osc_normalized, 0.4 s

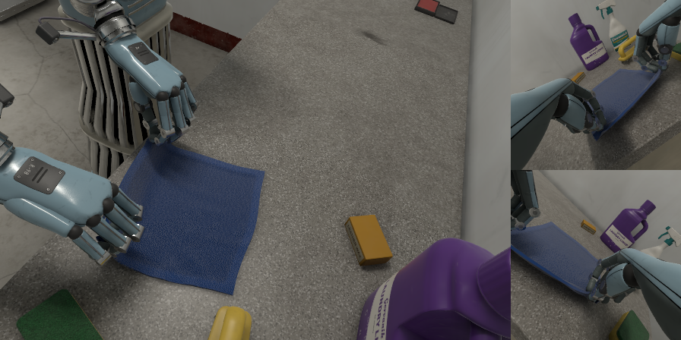R 370 -499 57, 0 0 -100, 97 23 0, 0, tips 16 81 126, 25 94 127, 6 96 127, -11 90 122, -28 93 106. L 325 -311 60, 0 -19 -98, -99 12 -2, 0, tips 15 -82 124, 24 -88 127, 6 -88 127, -11 -90 122, -28 -93 106. Camera 595 -658 518, -15 61 -78, 90 40 15

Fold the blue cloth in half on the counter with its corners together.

[0.109, 0.015, 0.121, -0.003, -0.013, -0.016, 1.00, 0.000, 0.000, 0.000, 0.000, 0.000, 0.000, 0.000, 0.000, 0.000, 0.000, 0.000, 0.000, 0.000, 0.000, 0.000, 0.117, 0.022, 0.130, -0.085, -0.002, 0.100, 1.00, 0.000, 0.000, 0.000, 0.000, 0.000, 0.000, 0.000, 0.000, 0.000, 0.000, 0.000, 0.000, 0.000, 0.000, 0.000]
